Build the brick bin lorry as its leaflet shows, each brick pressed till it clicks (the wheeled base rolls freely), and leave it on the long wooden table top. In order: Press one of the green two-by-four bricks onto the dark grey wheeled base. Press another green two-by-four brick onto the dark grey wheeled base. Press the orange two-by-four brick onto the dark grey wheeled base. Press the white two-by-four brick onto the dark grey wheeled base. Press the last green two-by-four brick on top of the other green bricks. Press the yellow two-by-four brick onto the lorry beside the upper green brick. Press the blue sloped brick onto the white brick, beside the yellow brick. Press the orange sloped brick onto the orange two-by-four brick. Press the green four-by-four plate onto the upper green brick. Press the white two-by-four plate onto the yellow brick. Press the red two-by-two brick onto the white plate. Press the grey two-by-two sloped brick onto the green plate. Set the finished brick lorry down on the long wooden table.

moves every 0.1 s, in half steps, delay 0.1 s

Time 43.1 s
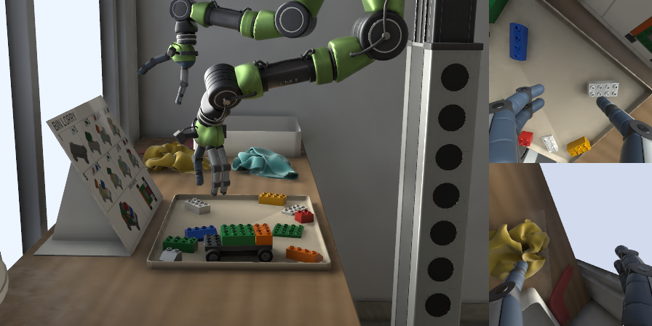C513 R434553747442581505422443526126t500425646i512574647m488574647e535504720 L477595612501600499446502584078t500548645i512453647m488453647e567511598

L467536567502484502500
L484532535
L495520515
hold
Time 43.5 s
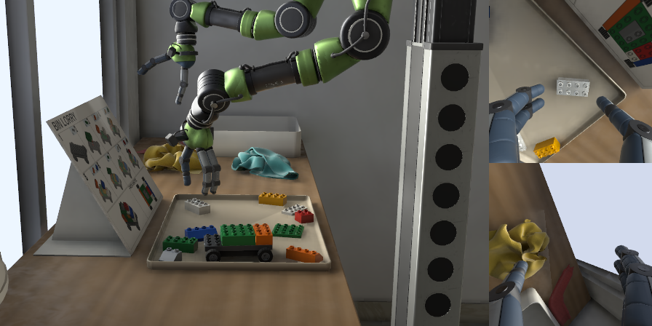C513 R434553747442581505422443526126t500425646i512574647m488574647e535504720 L472600623501600499439501580078t500548645i512453647m488453647e561511599

hold
hold
hold
L502516498
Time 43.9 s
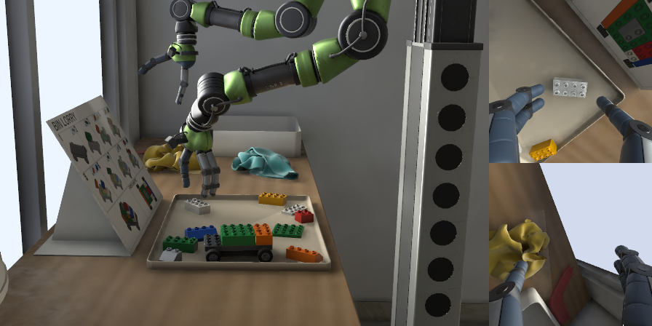C513 R434553747442581505422443526126t500425646i512574647m488574647e535504720 L471600623500600500439500579078t500548645i512453647m488453647e561511599

L499532496
L499544496
L499544496
L502538498
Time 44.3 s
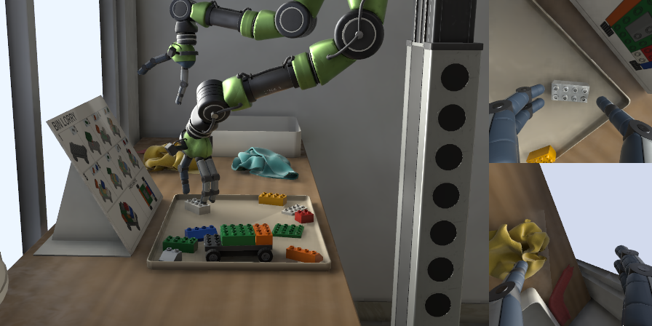C513 R434553747442581505422443526126t500425646i512574647m488574647e535504720 L471606623500600500439500579078t500548645i512453647m488453647e558511599

L504530497
L502518500
hold
hold
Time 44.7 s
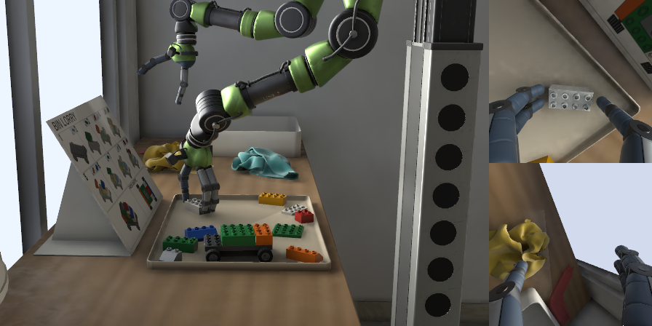C513 R434553747442581505422443526126t500425646i512574647m488574647e535504720 L471610623500600500439500579078t500548645i512453647m488453647e556511599

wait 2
Lt500491500i500508500m500508500
Lt500487500i500512500m500512500
Lt500487500i500512500m500512500
Lt500493500i500507500m500507500
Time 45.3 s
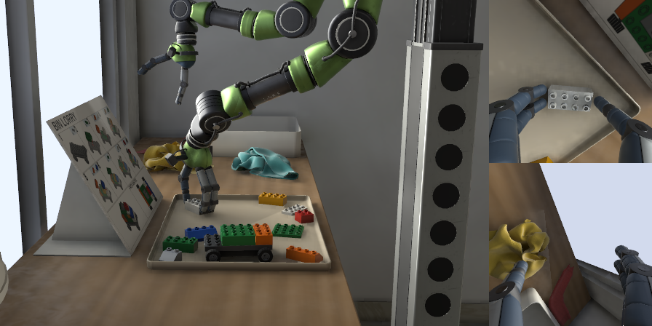C513 R434553747442581505422443526126t500425646i512574647m488574647e535504720 L471610623500600500439500579061t500539645i512461647m488461647e556511599

Lt500488498i500509499m500508499
Lt500475493i500519496m500518496
Lt500465488i500527493m500527493
hold
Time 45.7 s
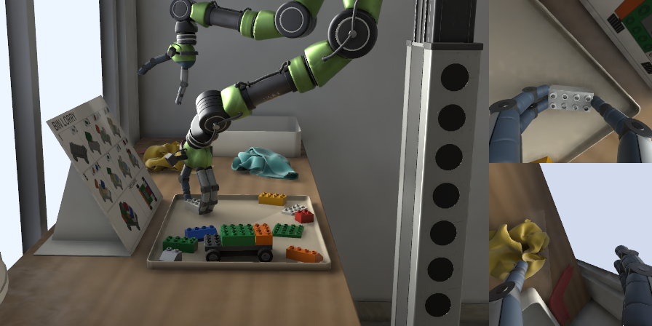C513 R434553747442581505422443526126t500425646i512574647m488574647e535504720 L471610623500600500439500579058t500537645i512462647m488462647e556511599

Lt500466489i500530493m500530493
L502496500
L502484500
L502466498
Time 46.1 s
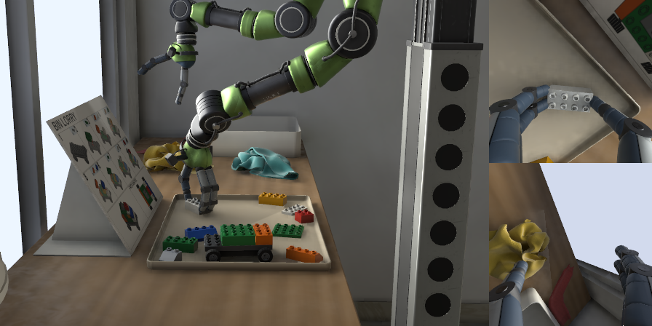C513 R434553747442581505422443526126t500425646i512574647m488574647e535504720 L471610623500600500439500579057t500536644i512462647m488462647e557511599

L503446493
L505432481500504500500
L508432456500510500500
L514442420500518500500
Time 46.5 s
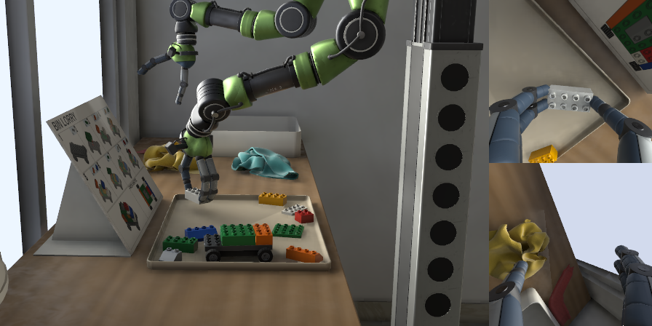C513 R434553747442581505422443526126t500425646i512574647m488574647e535504720 L472601621500600500441500580057t500536644i512462647m488462647e562511599

L519458391498524500500
L524470372498528500500
L524476364498530500500
L526478361500530498500
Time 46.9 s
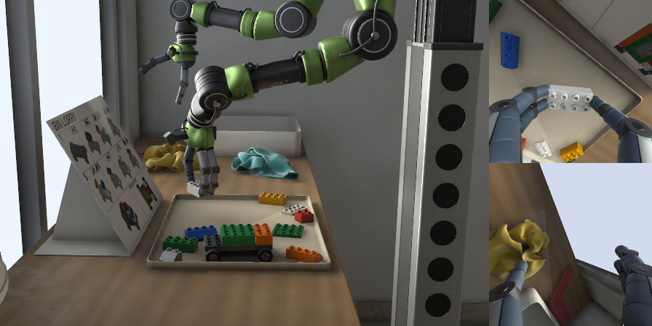C513 R434553747442581505422443526126t500425646i512574647m488574647e535504720 L474595603499600500452500588057t500536644i512462647m488462647e565511598

L526480359498530498500
L526480359498530498500
L528480359498530498500
L525480357498530498500
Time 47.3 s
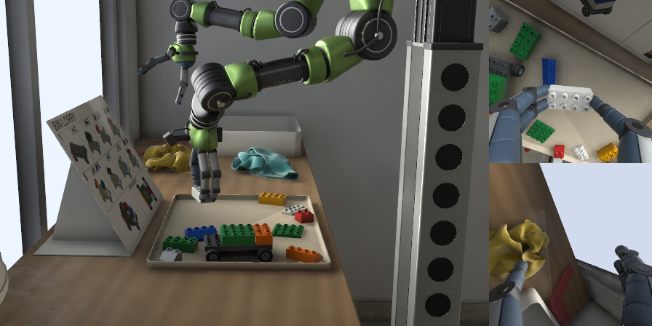C513 R434553747442581505422443526126t500425646i512574647m488574647e535504721 L478592581499600499467500594057t500536644i512462647m488462647e561511595

L528480359498532498500
L525480357498532498500
L525494366498530498500
L521520380498526498500
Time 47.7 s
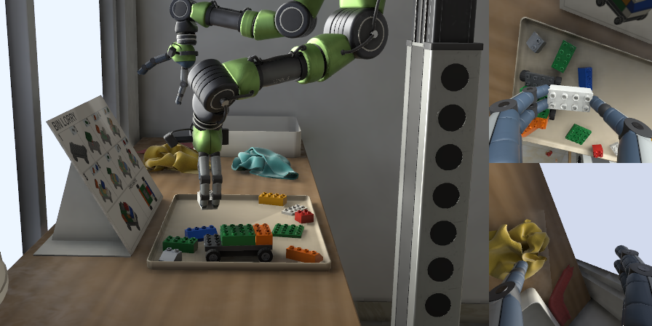C513 R434553747442581505422443526126t500425646i512574647m488574647e535504720 L482589559499600499483501599057t500536644i512462647m488462647e555510589

L517544412498520498500
L511558445
L506550475
L504532491
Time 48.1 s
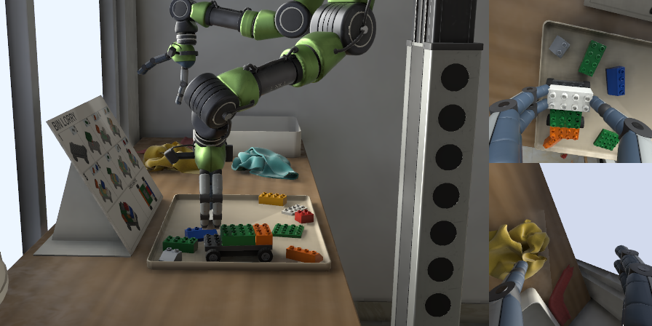C513 R434553747442581505422443526126t500425646i512574647m488574647e535504720 L484597548500600499492501600057t500536644i512462647m488462647e548508581

hold
hold
L502500502
hold
hold
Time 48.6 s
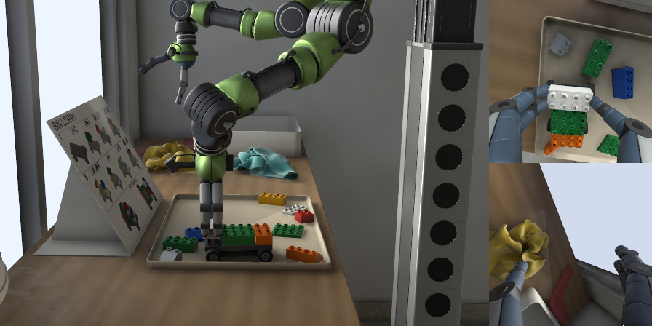C513 R434553747442581505422443526126t500425646i512574647m488574647e535504720 L484599547500600498492502600057t500536644i512462647m488462647e547507581

hold
hold
L500498502
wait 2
L504504501500498500500
L506510501
L506512501500496500500
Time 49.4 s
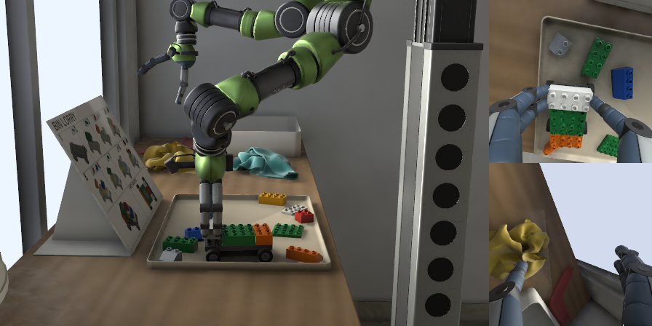C513 R434553747442581505422443526126t500425646i512574647m488574647e535504720 L484599548500600498491502600057t500536644i512462647m488462647e547507581

L504512501
L502508500
L502508500
L502506500
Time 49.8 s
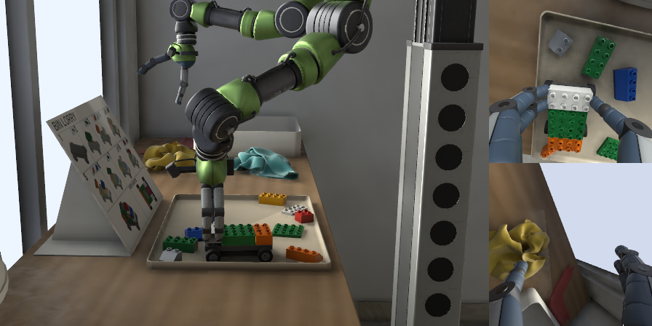C513 R434553747442581505422443526126t500425646i512574647m488574647e535504720 L484601548500600498490502599057t500536644i512462647m488462647e547507580

L502506500
hold
hold
hold
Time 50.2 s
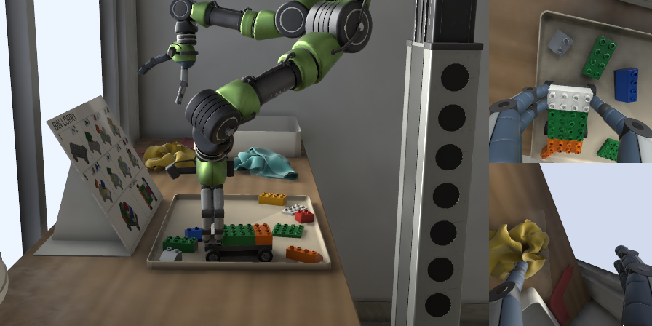C513 R435553747442581505422443526126t500425646i512574647m488574647e535504720 L484601548500600498490502599057t500536644i512462647m488462647e546507580

L502498500
L502494500
L502492500
hold
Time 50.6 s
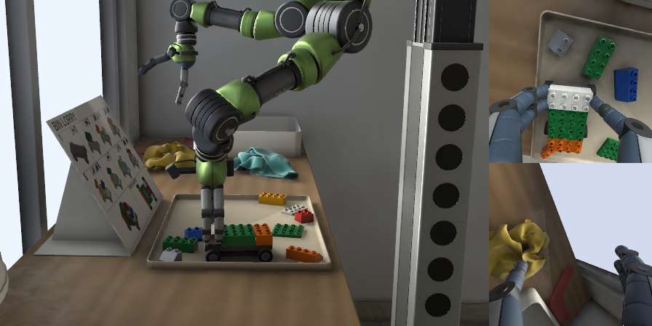C513 R434553747442581505422443526126t500425646i512574647m488574647e535504720 L484601547500600498490502599057t500536644i512462647m488462647e547507580

hold
hold
L504500501
L504504501
L504508501
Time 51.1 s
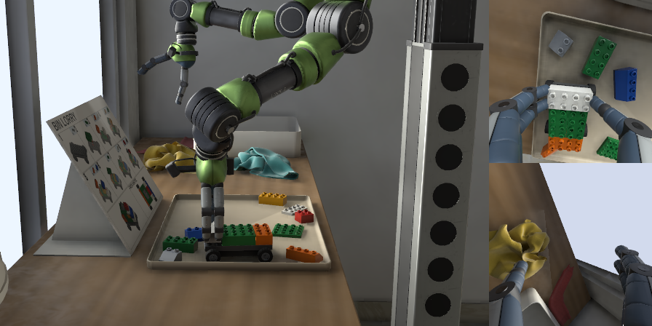C513 R434553747442581505422443526126t500425646i512574647m488574647e535504720 L484601547500600498490502599057t500536644i512462647m488462647e547507580

L502508500
L502508500
L502506500
hold
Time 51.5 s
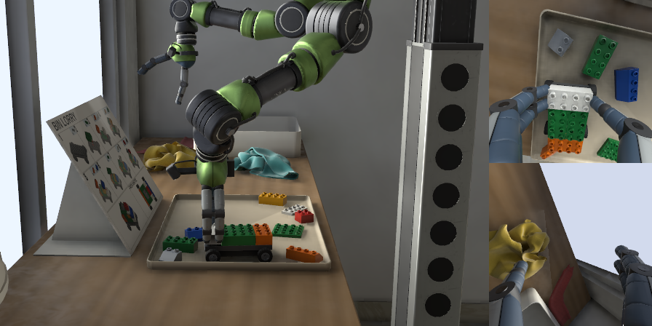C513 R434553747442581505422443526126t500425646i512574647m488574647e535504720 L485602548500600498490502599057t500536644i512462647m488462647e546507580

L502506500
hold
hold
hold
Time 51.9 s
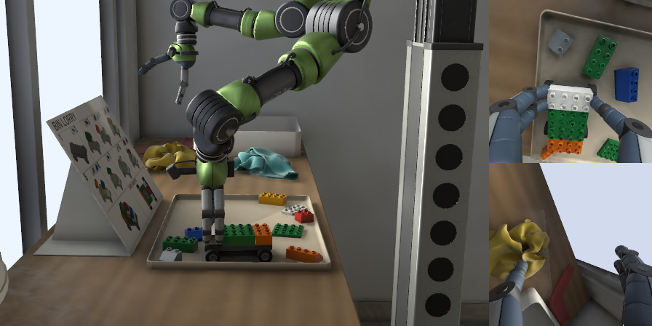C513 R434553747442581505422443526126t500425646i512574647m488574647e535504721 L484602548500600498490502599057t500536644i512462647m488462647e546507580

hold
L504514499
L504522499
L504530501
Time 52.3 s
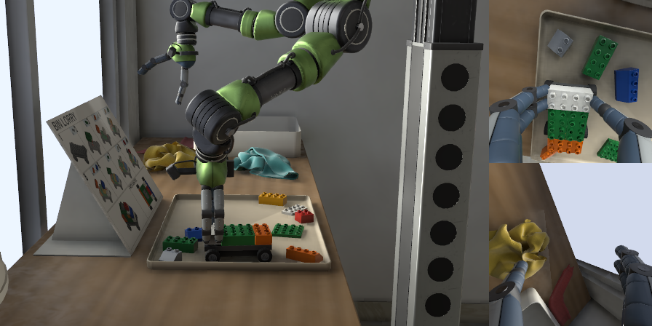C513 R434553747442581505422443526126t500425646i512574647m488574647e535504720 L484602547500600498490502599057t500536644i512462647m488462646e546507579

L504536501
hold
hold
L508512501
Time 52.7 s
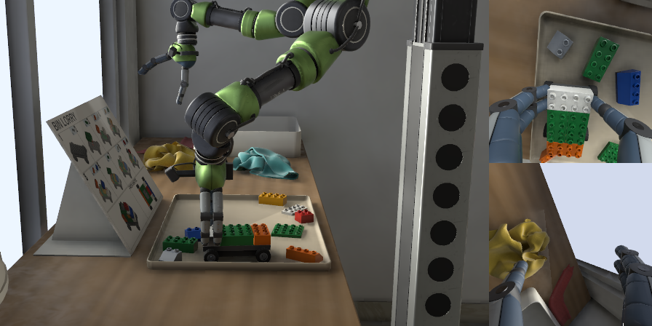C513 R435553748442581505423442526126t500425646i512574647m488574647e535504721 L484604547499600497490503599057t500536644i512462646m488462646e544506578

L506490501
L506488501
hold
hold
